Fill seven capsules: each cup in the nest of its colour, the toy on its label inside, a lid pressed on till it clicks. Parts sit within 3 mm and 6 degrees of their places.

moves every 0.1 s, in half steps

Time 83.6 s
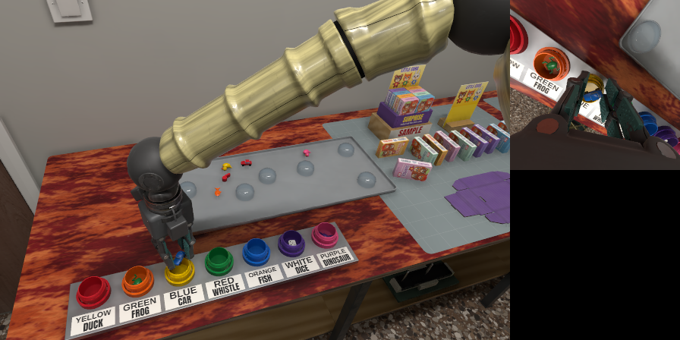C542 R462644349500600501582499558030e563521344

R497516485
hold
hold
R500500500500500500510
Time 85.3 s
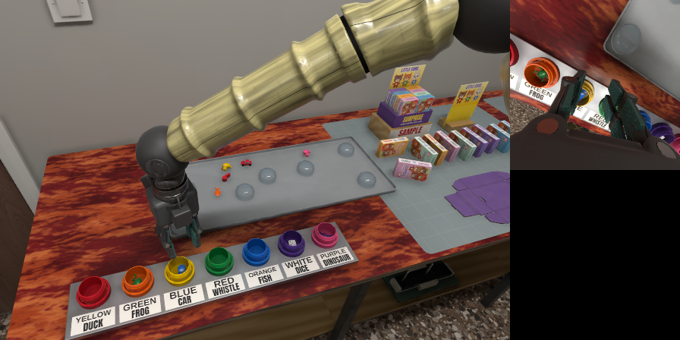C542 R465642358500600500587500549041e566522345

R523498592500524500500e526518521
R525500594500524500500e522518518
R525498592502522500500e517518516
R523500592502522500500e515520516
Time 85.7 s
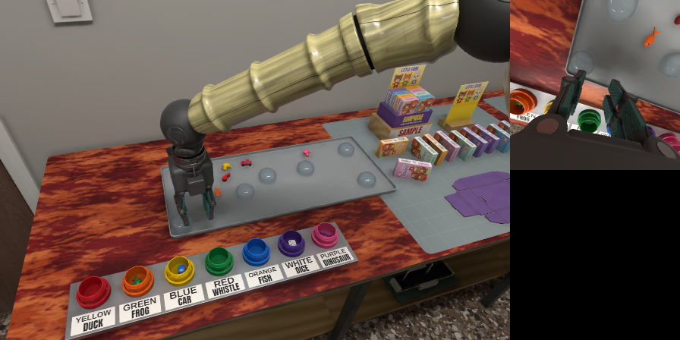C542 R471641379500600500594500533041e571526349

R525500592500524500500e512522517
R525500592500522500500e508524516
R524500590502522500500e505524515
R521502583502522499500e503526515
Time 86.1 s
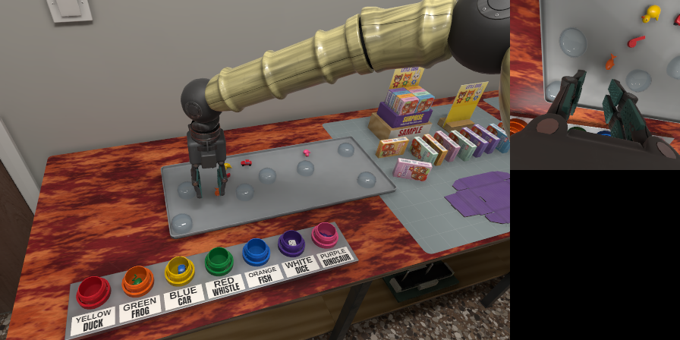C542 R477641399500600499599500516041e574532353

R517502566502516499500
R512506546502510500500
R507502522502506500500
R502500507
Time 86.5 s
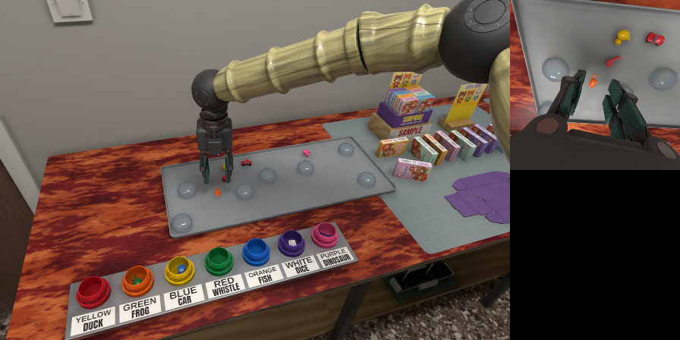C542 R480642410500600500600500507041e574535355

hold
hold
R498524500500500500489
R498548500
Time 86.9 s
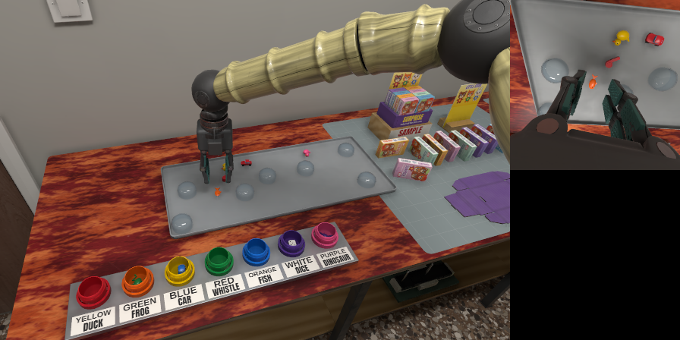C542 R480644410500600500600500506041e573536355

R498554500
R500544500e496524509
R500530498
R500522498
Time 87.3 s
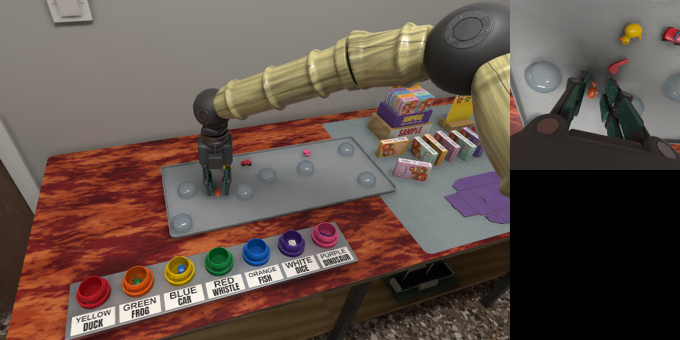C542 R480654410500600500600500506030e572541357

hold
hold
R500502500500500500470
hold
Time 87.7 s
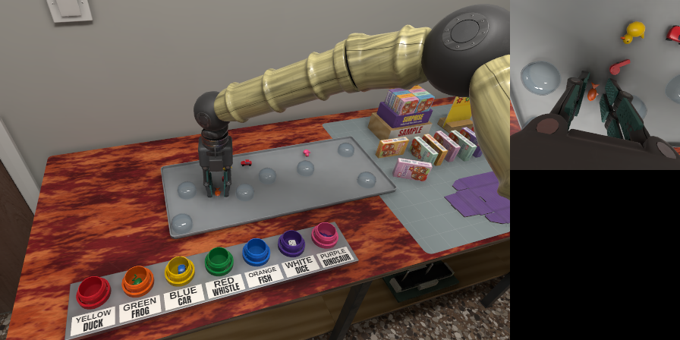C542 R479655410500600500600500506027e571542357

hold
hold
hold
hold
R500468498
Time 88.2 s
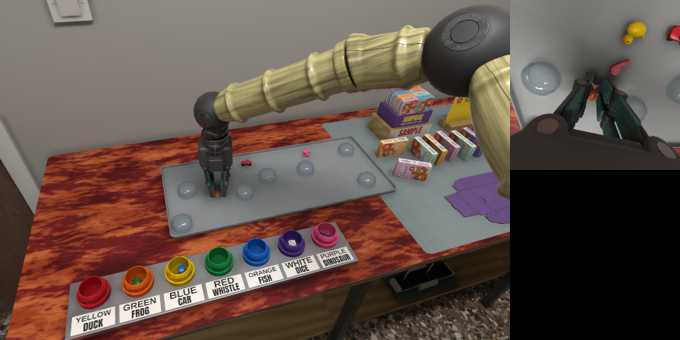C542 R479655410500600500600500506017e571542357

R504438491500502498500
R517434463500506500500e529446480
R532452434500510500500e545438476
R544474420500512500500e546436472
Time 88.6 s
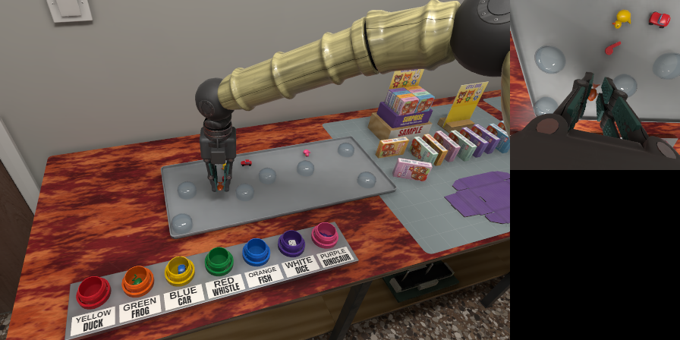C542 R483643403500600501600500502017e577530353

R548488411498514500500e542440471
R547496408498512500500e538446472
R547500408498512500500e532448471
R546500410498512500500e528450468
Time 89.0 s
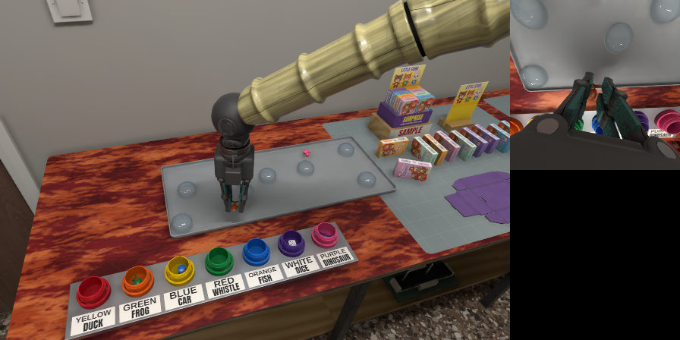C542 R493642383500600501600500493017e585517346

R545500408498512500500e525452465
R544502412498512500500e521456466
R542506420498512500500e516462469
R530512443498508500500e507478481
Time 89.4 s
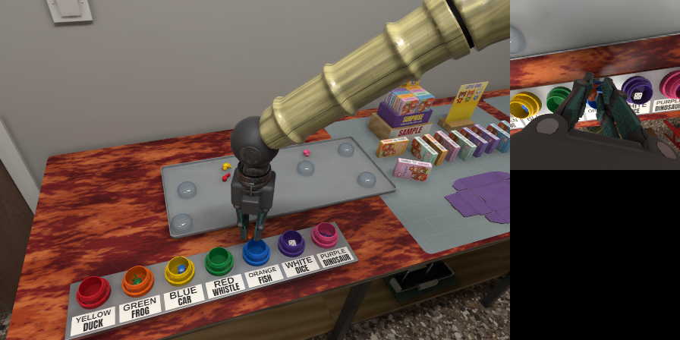C542 R502643364499600501599501484017e590507338

R518518467499504498500e498492493
R505512487
R501506496
hold
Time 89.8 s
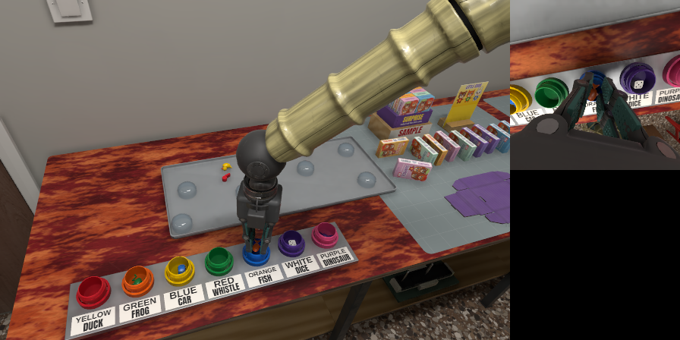C542 R505645359500600500598500482017e589506337

hold
R498500500500500500510
hold
R500498500
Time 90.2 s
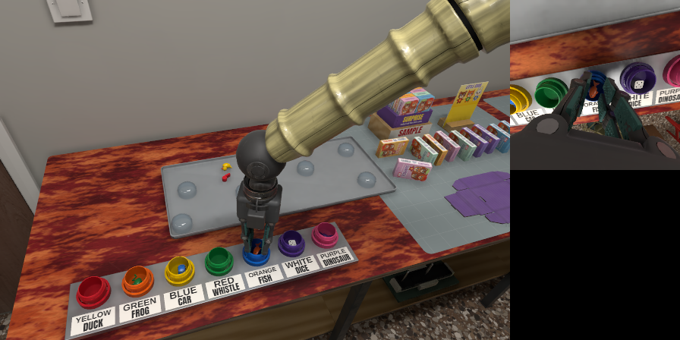C542 R505646359500600500598500482027e589506337

hold
R500500500500500500504
hold
hold
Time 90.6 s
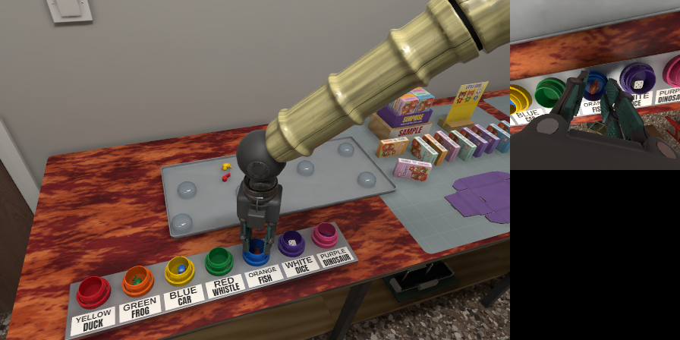C542 R505645359500600500598500482031e589506337

hold
R491486522502504500507
R480474549502508500500
R473480572500510500500e499524520
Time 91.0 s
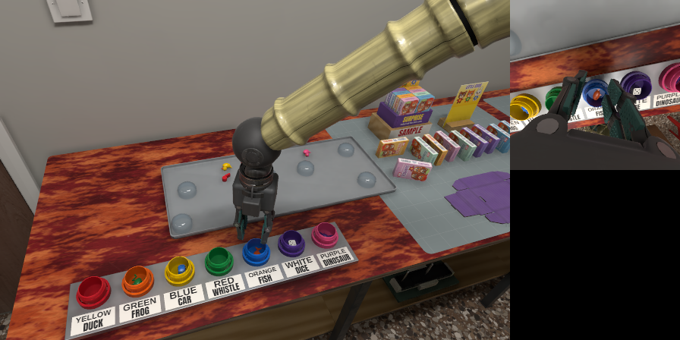C542 R502642366500600501598500478038e589506337

R468492583500512500500e491538531
R466500591500512500500
R466500589500512500500
R464500588502512500500e471540528
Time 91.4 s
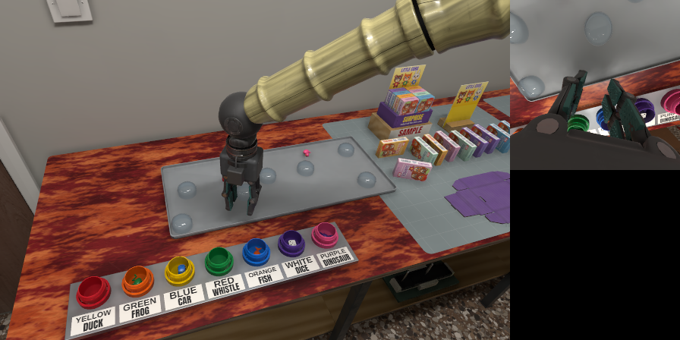C542 R495641386501600500595499469038e585515344

R464500590502510500500
R466502591502512500500
R466502589502512500500e466546523
R465500586502510500500e465552525
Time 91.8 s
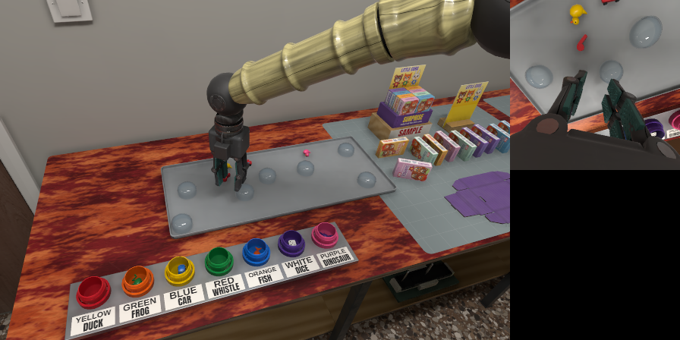C542 R488641406501600500592499461038e577525350

R468502583502510500500
R474504564502510500500
R481504543502506500500
R491502522
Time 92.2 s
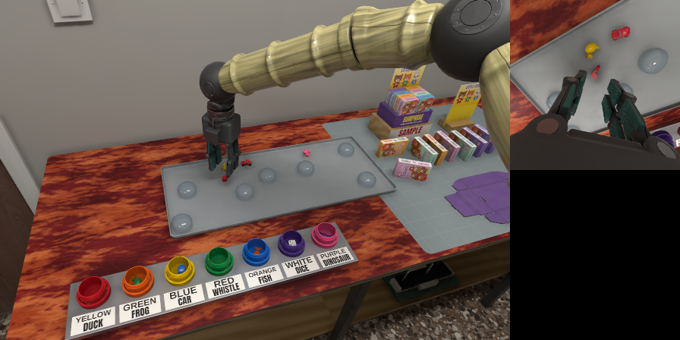C542 R483642419500600500590499456038e570534353

hold
hold
hold
R498522500500500500489
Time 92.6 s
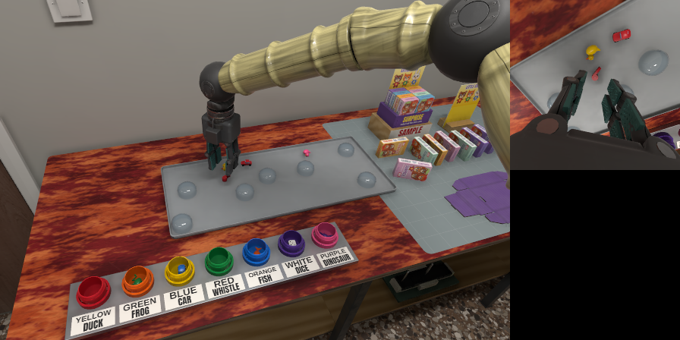C542 R483642419500600500590500456038e570534353

R498546501
R498554501e495528511
R500544500e500524510
R502530499
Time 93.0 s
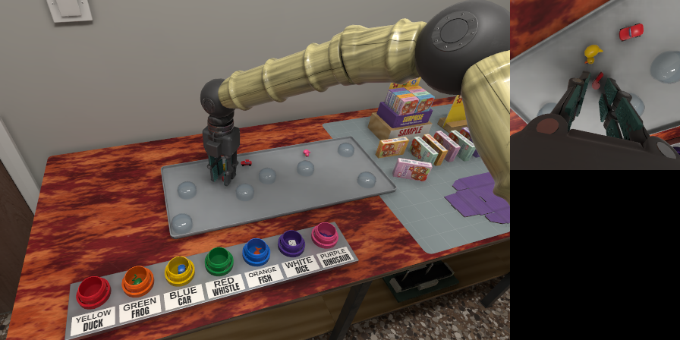C542 R483653420500600500590500456027e568540356

R500520498
hold
hold
R500498500500500500473
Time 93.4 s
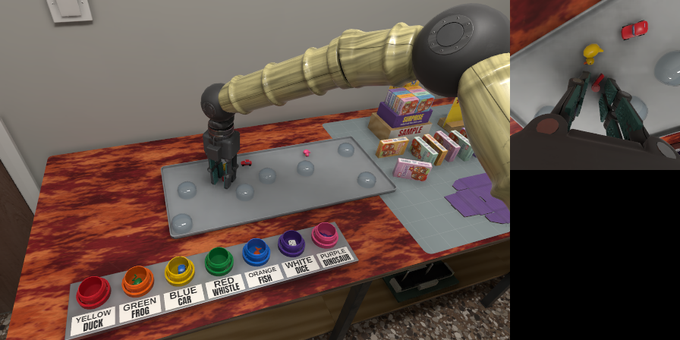C542 R483655420500600500590500456027e567541356

hold
hold
hold
hold
hold
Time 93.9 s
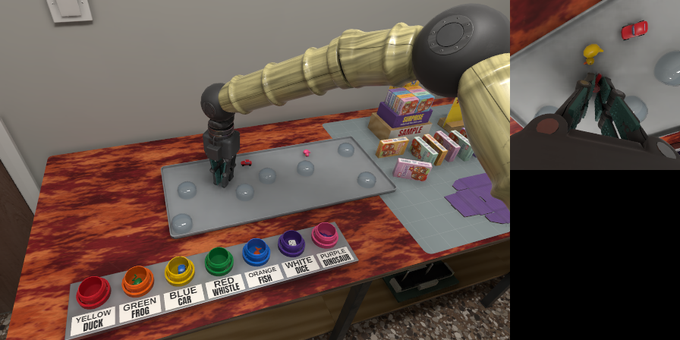C542 R483655420500600500590500456011e567541356

R499466498500498500500
R501434488500496500500
R502432455500488500500e527446480
R503454420500482500500e532442477
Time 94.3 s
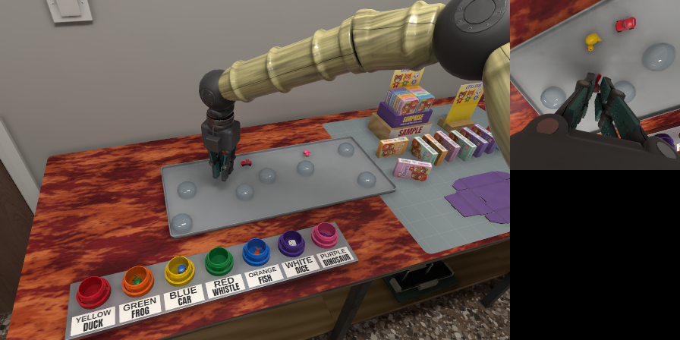C542 R483644413500600501592500462011e571534353

R502478404500480500500e526444475
R502490398498478500500e522452477
R503498394498478500500e518458478
R505500394498478500500e514462477
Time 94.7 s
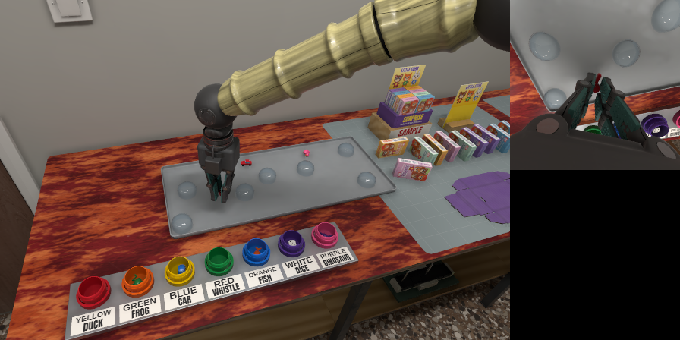C542 R483642390500600501597500478011e575522348

R502500396498478500500e510464476
R500498395498478500500e506466475
R503500394498478500500e504466476
R505500394498478500500e501470478
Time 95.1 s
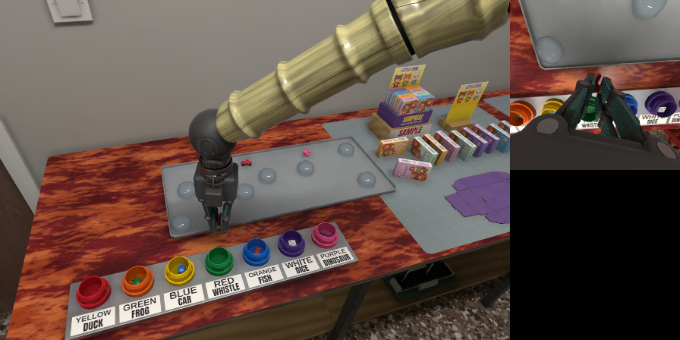C542 R484642367500600501600500494011e576514342

R504502398498478500500e497472477
R502508406498480500500e493480480
R499514434498486500500e490490489
R501520463498492500500e490502500
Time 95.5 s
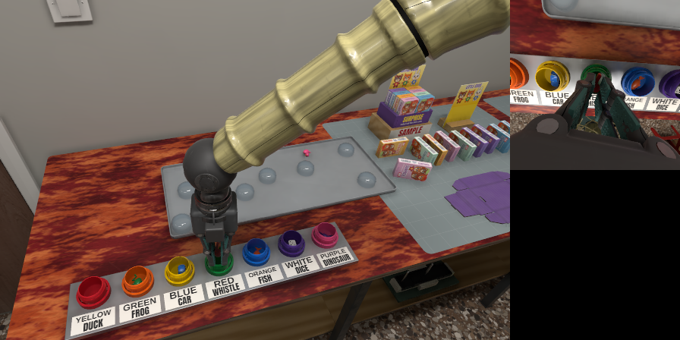C542 R484644350500600500600500507011e574509337

R499516485e495504503
Re500502502
R500498498
hold
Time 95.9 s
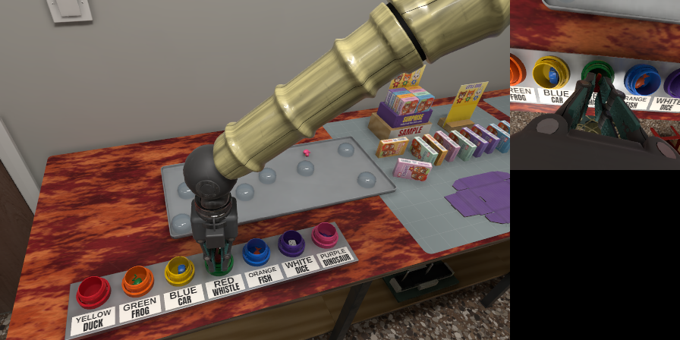C542 R484645348500600500600500508011e574509337

R500500500500500500510
hold
hold
hold
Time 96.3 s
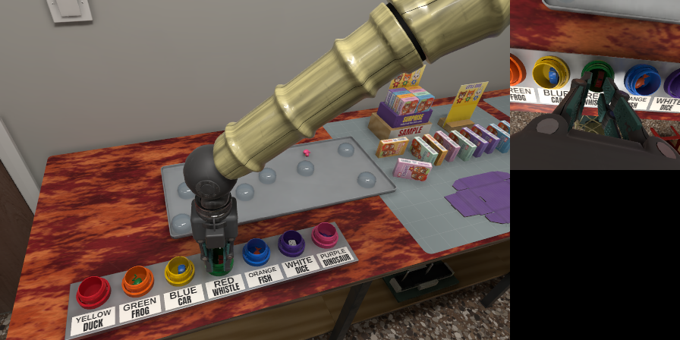C542 R484645348500600500600500508022e574509337

R500500500500500500504
hold
hold
hold
R499486529502492500529
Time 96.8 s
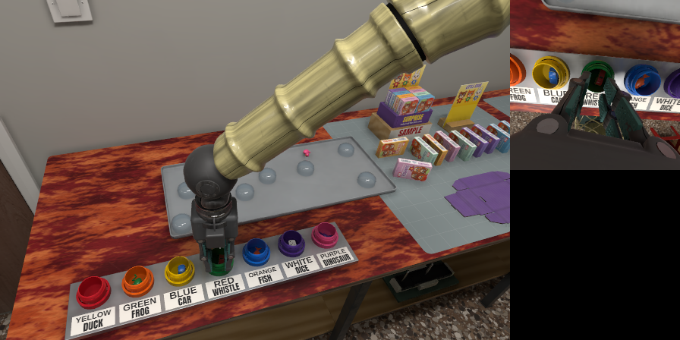C542 R484645348500600500600500508026e574509337

R500474562500484500500e531518524
R500478586500482500500e536536537
R500492601500480500500
R499498607500478500500
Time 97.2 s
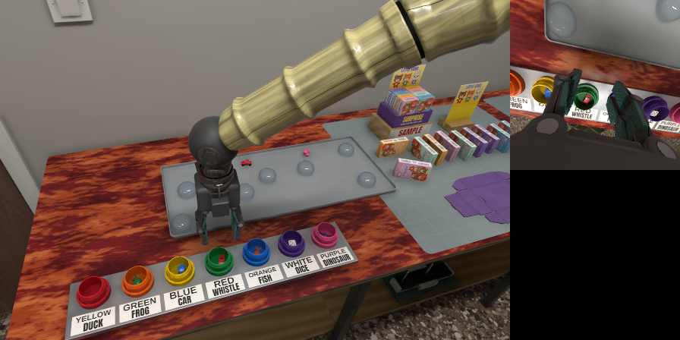C542 R484641366500600500598500521055e581516344

R497500606500478500500e515550539
R500500605502478500500e513552538
R500502605502478500500e507550532
R498500604502478500500e501550529
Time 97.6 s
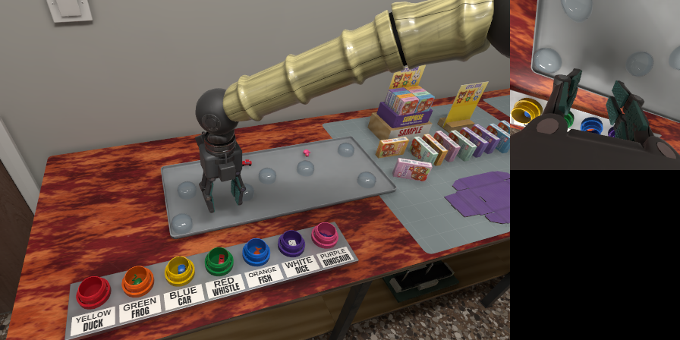C542 R485641390500600500593500538055e584528352

R498500604502478500500e495552528
R499500607502478500500e492554527
R499500607502478500500e484552523
R498500604502478500500e478554522
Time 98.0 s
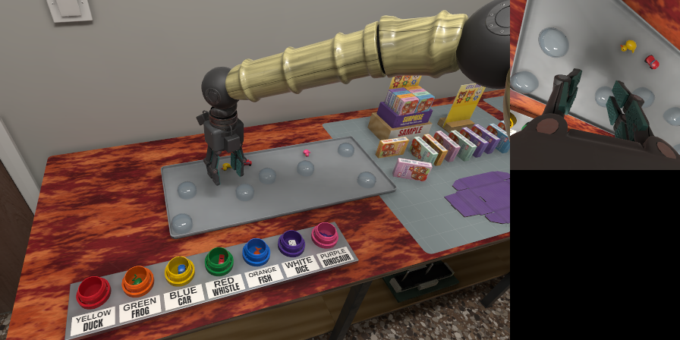C542 R485641413500600499585500553055e582540358

R497502600502478500500e475556519
R497506580502484500500e476548515
R497506555502488500500
R498502526
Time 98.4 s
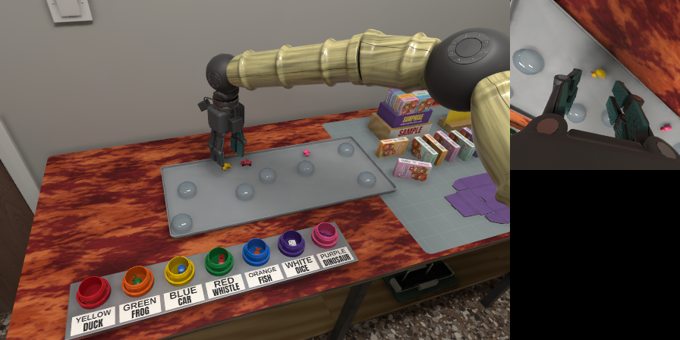C542 R485642431500600499577501564055e577551362

hold
hold
hold
R498522500500488500486
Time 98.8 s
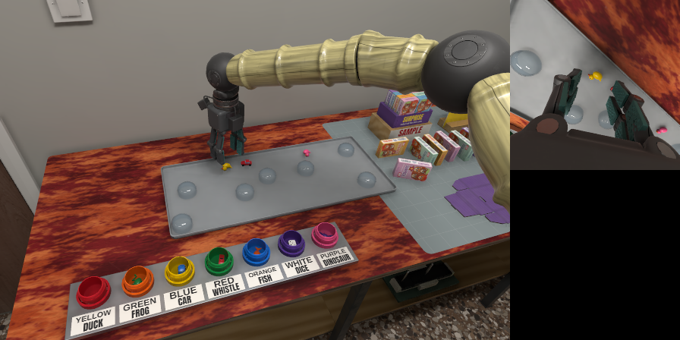C542 R485642432500600500577500564055e577551362

R498544501500478500500
R498552501500484500500
R500542500
R501530496
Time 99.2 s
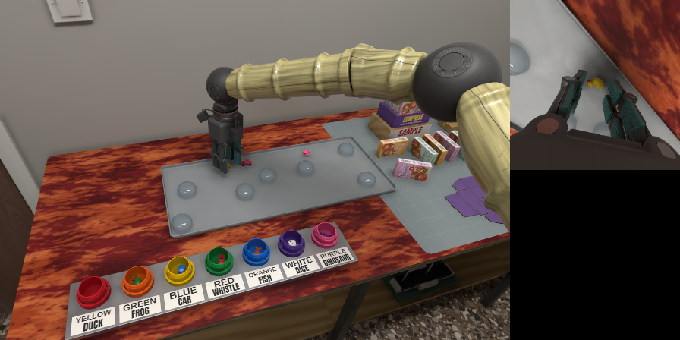C542 R485652432500600500570500572041e575556363

R500520498
R500510500
Re503506503
hold
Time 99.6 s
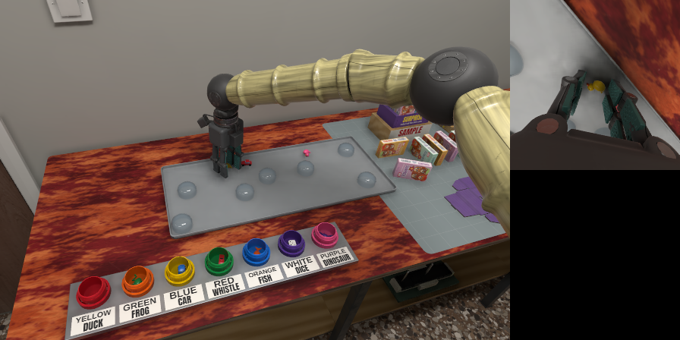C542 R485655432500600500570500572041e575558364

R500500500500500500460
hold
hold
hold
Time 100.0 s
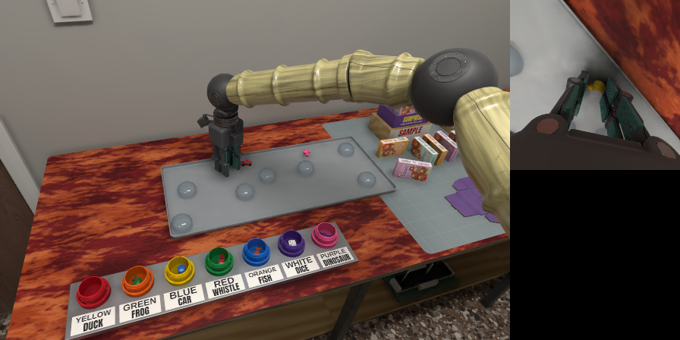C542 R485655432500600500570500572030e576558364

hold
hold
R499464498
R494434490500502500500
R478432462500504500500e501456486
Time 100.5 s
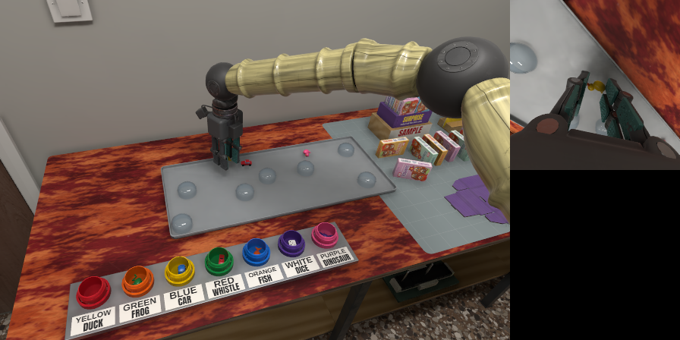C542 R484646430499600500570500571030e576553363

R461456433500504498500e492458484
R450478416500506498500e482460481
R445490411500506500500e478466482
R446498409500506502500e473472483
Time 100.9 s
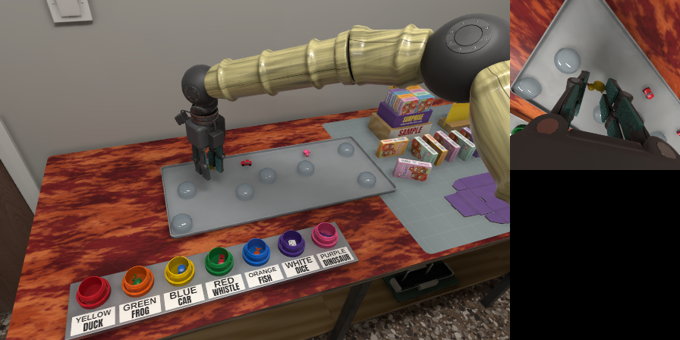C542 R473642412500600501573499568030e573545359

R446498409498506501500e470472480
R447500411498506500500e467480482
R447500411500506500500
R449500412500506500500
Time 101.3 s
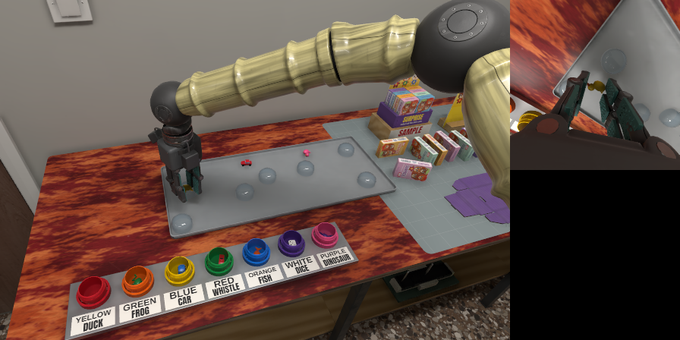C542 R461642393500600501576499564030e565539354

R447500411498506500500
R447498411498506500500e459482476
R447500411500506502500e460484476
R448500409500506502500e457484473
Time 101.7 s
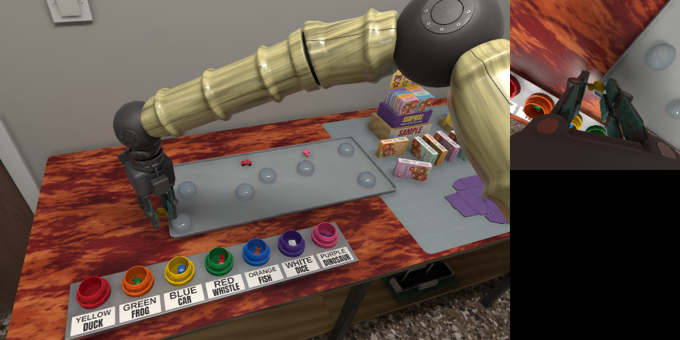C542 R449642373500600500579500561030e556534349

R447498411500506500500e452486470
R445498411500506500500e450486467
R446500409500506500500e448488467
R448500409498506500500
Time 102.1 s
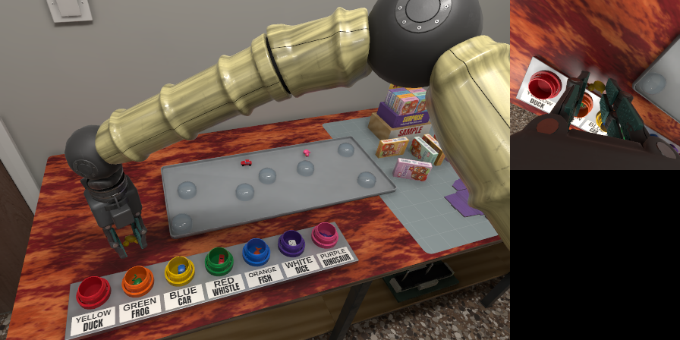C542 R437642353500600501582499557030e544531342

R449500412498506501500
R451502414500504502500
R453506421500504500500e451498464
R466516443500504500500e462506477
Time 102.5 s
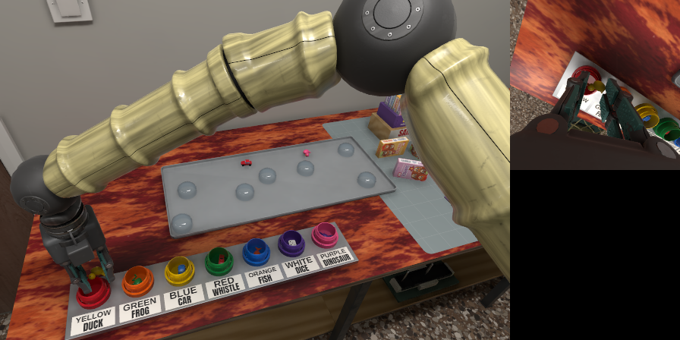C542 R426643335500600500584499554030e532529333

R481520469e478510491
R495512488
R499504498
R500500500
hold
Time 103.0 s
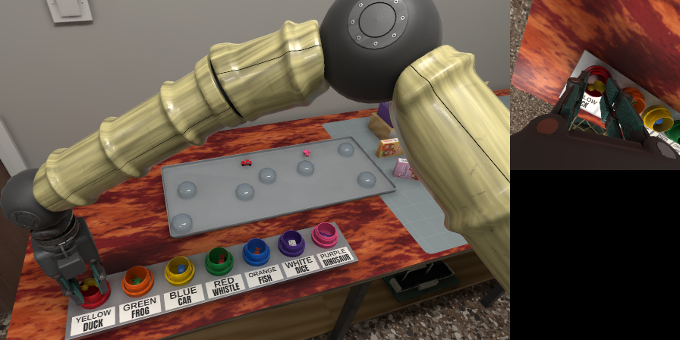C542 R424645333500600500585500553030e529530332

R500500500500500500510
hold
hold
hold
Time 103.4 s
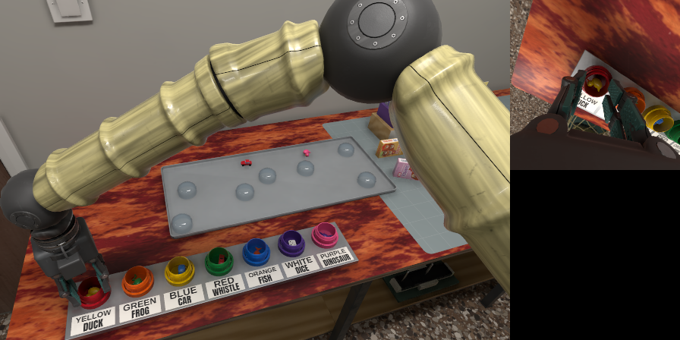C542 R424645333500600500585500553040e529530332

R502498500500500500505
hold
R500500500
hold
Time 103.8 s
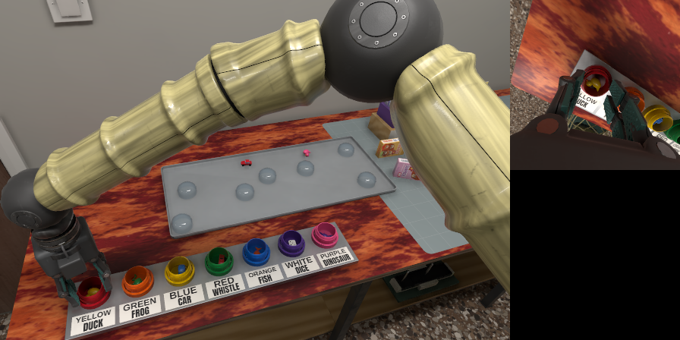C542 R424645333500600500585500553045e529530332

hold
hold
R512486528500502500516
R526474556500506500500
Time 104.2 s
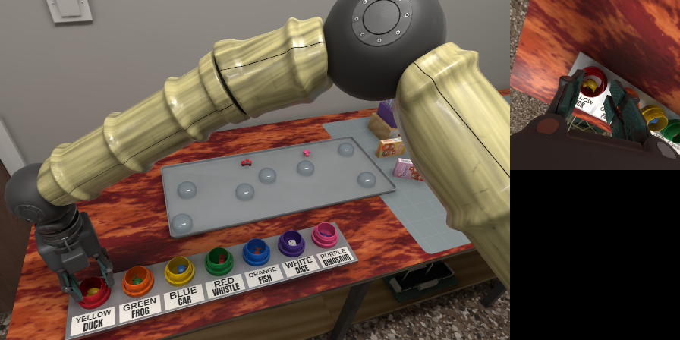C542 R426643337500600500585500552045e531530332

R536478581500506500500
R542492590500506500500e545508535
R543498597500506500500e548516540
R545500597500506500500e543514535
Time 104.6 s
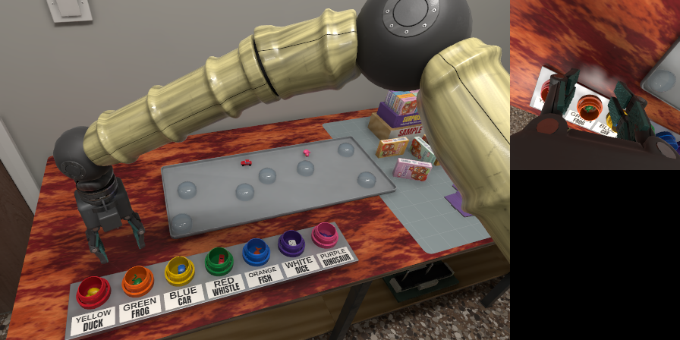C542 R435641357500600500588500548061e540531339

R545498597500508500500e540514532
R543500597500508500500e538518532
R543500597502506500500e536518529
R543500597502506499500e533520526
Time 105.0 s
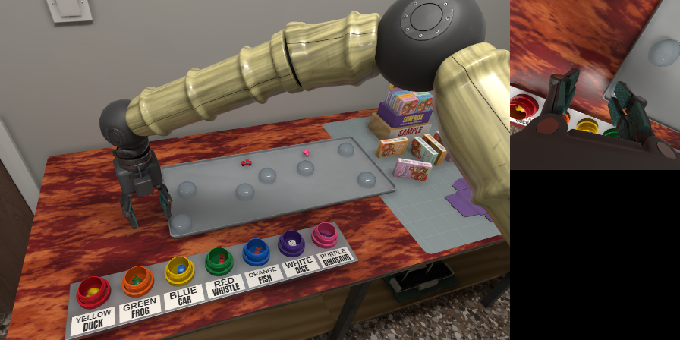C542 R445641378500600500590500544061e549534346

R543498595500506498500
R543500597500506500500
R543502595502506500500
R540502590502506500500e523526522
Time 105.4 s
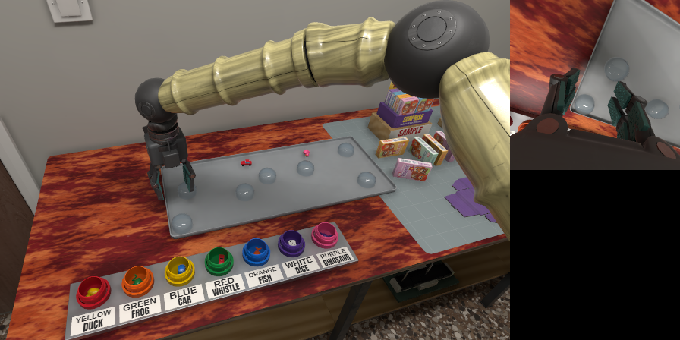C542 R455642399500600500592500539061e556539352

R530504571500506500500e516528518
R523508551e509520513
R511506523e503508505
Re500500500
